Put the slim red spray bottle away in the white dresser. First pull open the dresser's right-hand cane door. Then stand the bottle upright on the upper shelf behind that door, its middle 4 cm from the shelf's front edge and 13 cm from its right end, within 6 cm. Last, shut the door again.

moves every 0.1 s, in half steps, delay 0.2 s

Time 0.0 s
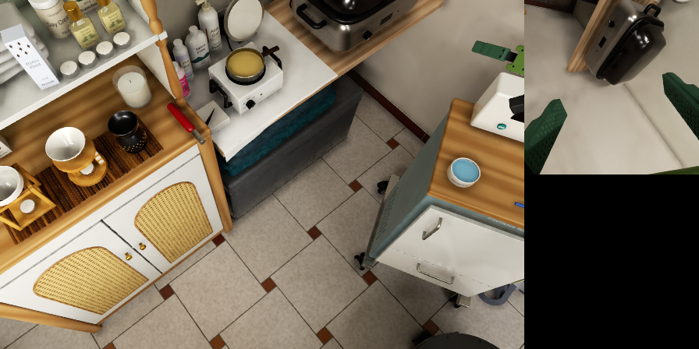C565 R626672397479558579407463503104e645522323

hold
B500500505
B500500518
B500500535
B500500551
B500500561
B500500565
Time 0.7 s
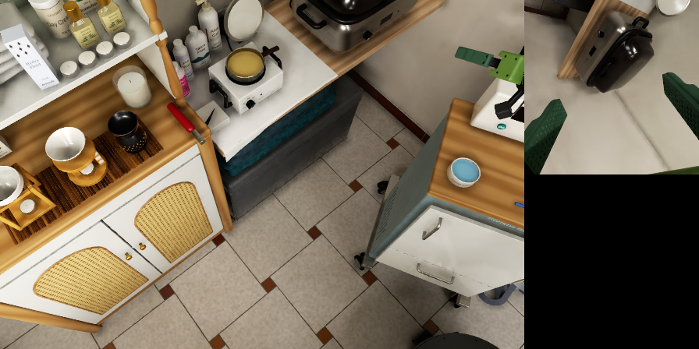C565 R612672392474558577407463496104e639522321

B500500563
B500500557
B500500545
B500500529
B500500512
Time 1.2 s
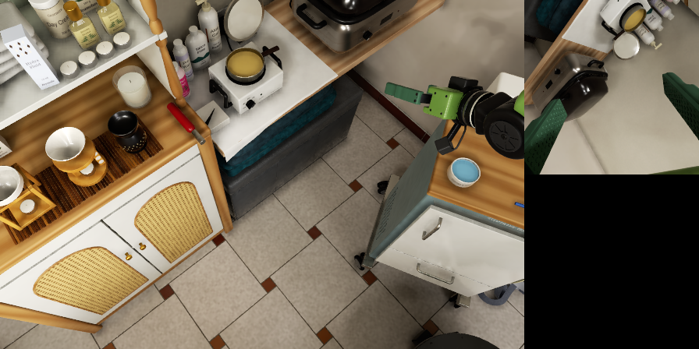C565 R573672372457558569410463476104e615522308

hold
hold
hold
hold
hold
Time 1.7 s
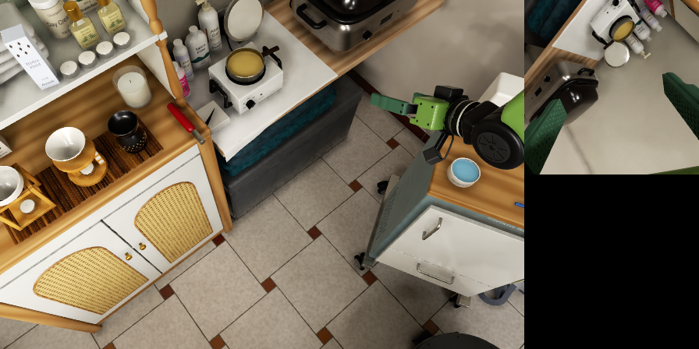C565 R567672368455558568411463472104e610522305

R500506500
R500516500e500516500
R500526500e502526496
R500534500e502536496
R500542500e498542501
R500554500e494550508
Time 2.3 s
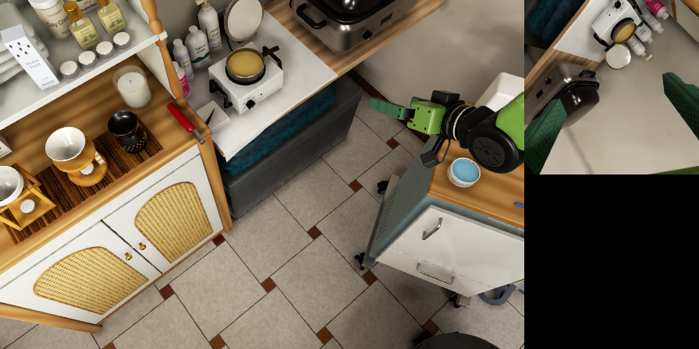C565 R567676368455558568411463472104e610525305

R500552500e495548507
R500546500e498546504
R500542500e498542501
R500540500e502540499
R500540500e500540497
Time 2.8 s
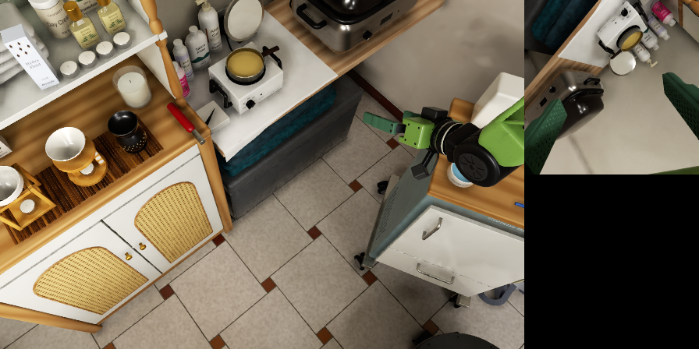C565 R567689368454558568411463472104e609538307

R500540500e500540500
R500540500e500540500
R500540500e500540500
R500538500e502538499
R500540500e500540500
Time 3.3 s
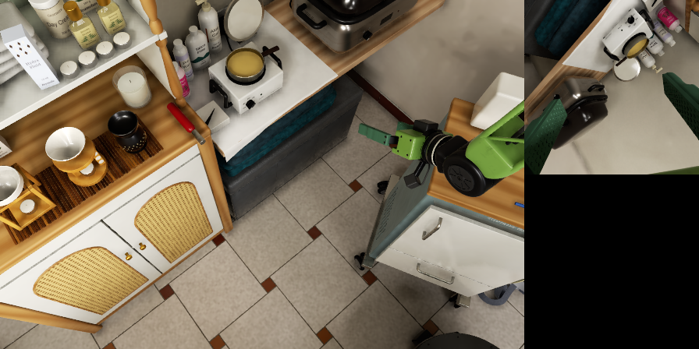C565 R567700368455558568411463472104e609549307

R500540500e500540500
R500540500e500540500
R500538500e502538499
R500540500e502540499
R500540500e502540499
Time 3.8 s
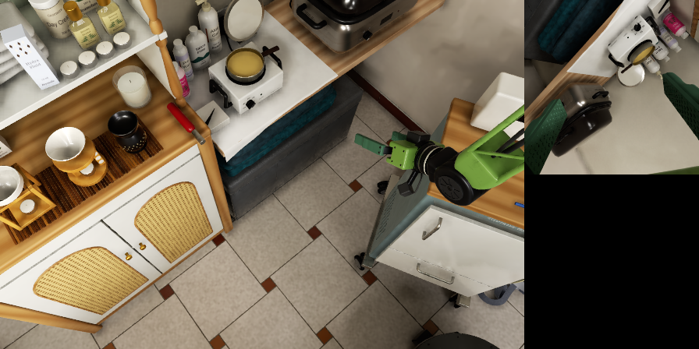C565 R567711368455558568411463472104e609560307

R500540500e500540500
R500538500e500538500
R500534500e503534495
R500524500e508526488
R502510499
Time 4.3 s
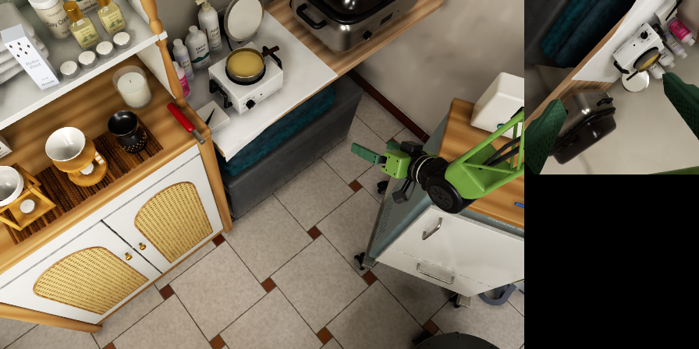C565 R567722368455558568411463472104e609571306

hold
hold
hold
hold
R497502500500500500460
